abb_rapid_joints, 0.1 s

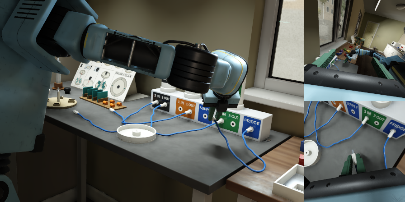R joints 67 75 -62 87 -80 54 -35, 514 -469 113, 42 34 -84, 62 -79 -1, 13. L joints 88 29 -27 105 -71 62 -10, 432 50 578, 7 -99 -7, -100 -8 3, 110. Torso joints 492. Camera -562 -910 467, 81 52 -26, 56 -83 6
T_ROB_R: MoveAbsJ [66.9,74.9,-62.4,87.3,-80.4,53.8,-34.6], vmax, fine, tool0;
T_ROB_R: g_MoveTo 13.3;
T_ROB_L: MoveAbsJ [87.6,28.9,-26.7,105.0,-70.9,62.5,-10.4], vmax, fine, tool0;
T_ROB_L: g_MoveTo 110.0;
Set_torso [492.1];

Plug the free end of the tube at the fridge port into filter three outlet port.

T_ROB_R: MoveAbsJ [67.6,72.6,-63.3,86.7,-87.4,50.5,-21.9], vmax, fine, tool0;
T_ROB_R: g_MoveTo 0.0;
